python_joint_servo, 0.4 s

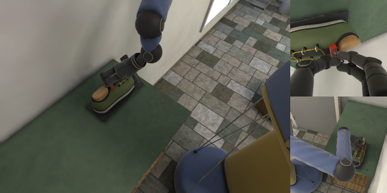R joints 98 49 -125 127 -49 -53 116, 730 -263 152, 66 -4 -75, 59 65 48, 0, tips 0 -6 159, 15 6 161, -15 6 157. Torso joints 824. Base. Camera 585 218 792, -2 -54 -84, -100 -4 5
arm.servo_j([1.709, 0.855, -2.188, 2.214, -0.855, -0.918, 2.020])
arm.gripper.move(0.000)
arm.move_thumb(0.000, -0.006, 0.159)
arm.move_index(0.015, 0.006, 0.161)
arm.move_middle(-0.015, 0.006, 0.157)
torso.move(0.824)
base.move(0.000, 0.000, 0.000)

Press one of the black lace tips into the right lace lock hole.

arm.servo_j([1.628, 1.064, -2.226, 2.230, -0.219, -0.842, 1.208])
arm.move_thumb(0.000, -0.003, 0.157)
arm.move_index(0.015, 0.001, 0.159)
arm.move_middle(-0.015, 0.008, 0.159)
torso.move(0.825)
